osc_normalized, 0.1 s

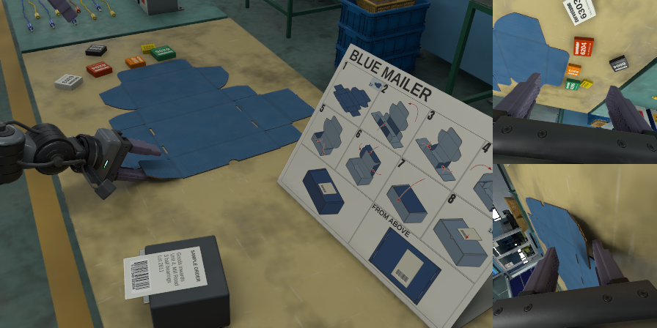R 588 -315 887, 83 12 -54, -55 3 -84, 49. L 592 171 1048, 46 2 -89, -3 100 0, 94. Base. Camera 335 -1101 1489, 42 68 -60, 85 -53 0

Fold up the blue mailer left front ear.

[0.004, -0.001, -0.001, 0.000, 0.000, 0.000, 0.80, 0.000, 0.000, 0.000, 0.000, 0.000, 0.000, -1.00, 0.000, 0.000, 0.000]
